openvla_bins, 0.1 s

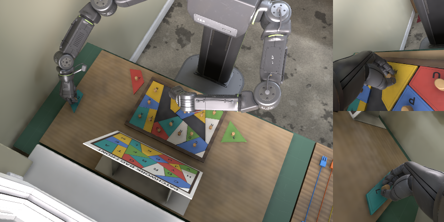R -424 -58 1380, 1 39 92, -5 92 -38, 10, tips 12 27 105, 20 49 105, 6 50 106, -8 34 55, -18 33 50. L 57 -58 1364, -2 38 93, 39 85 -34, 6, tips 13 -29 104, 20 -46 105, 5 -50 105, -8 -31 52, -18 -33 46. Base. Camera 1280, -1 -38 -92

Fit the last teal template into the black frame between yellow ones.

128 128 128 128 128 128 24 128 127 128 128 127 128 128 128 128 128 128 128 128 128 128 128 128 127 128 128 128 0 128 128 128 128 128 128 128 128 128 128 128 128 128 128 128 128 128 128
